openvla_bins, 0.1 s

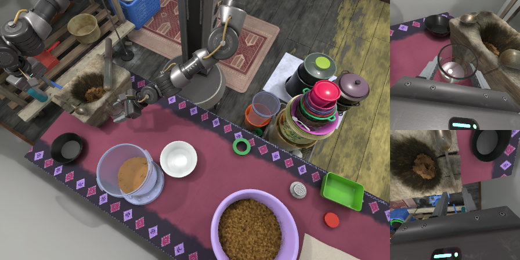R -572 -158 793, 0 34 94, -48 82 -30, 33. L -335 -76 880, -84 32 45, -17 -92 34, 69. Base. Camera 1614, 0 -35 -94

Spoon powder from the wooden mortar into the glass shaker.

128 131 138 128 128 128 76 128 128 128 128 128 128 137 128 128 128
